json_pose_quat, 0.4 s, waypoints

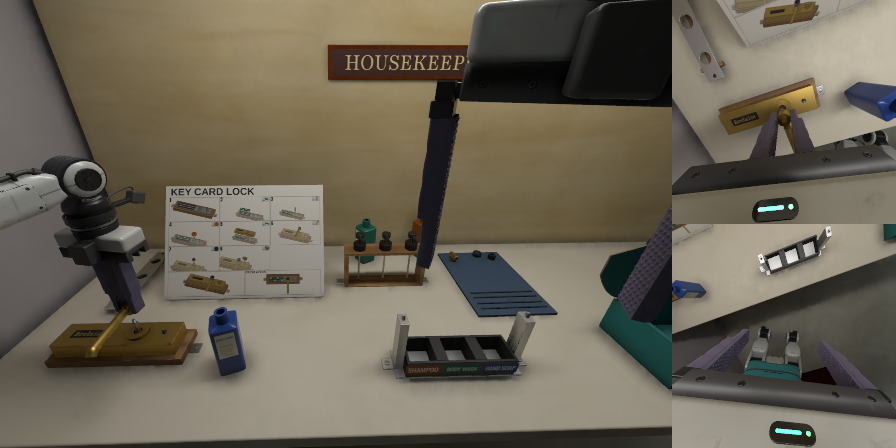R 374 -12 392, 0 0 -100, 0 -100 0, 128. L 364 590 128, 0 0 -100, 30 -95 0, 23. Base. Camera 153 40 522, 80 38 -45, 43 -90 0
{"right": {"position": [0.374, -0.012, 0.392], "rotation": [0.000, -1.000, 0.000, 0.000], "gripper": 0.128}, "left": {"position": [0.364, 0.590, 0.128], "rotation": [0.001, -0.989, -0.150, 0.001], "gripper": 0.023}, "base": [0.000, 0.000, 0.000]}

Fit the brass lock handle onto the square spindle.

{"left": {"position": [0.362, 0.594, 0.114], "rotation": [0.000, -0.991, -0.135, 0.000], "gripper": 0.015}}
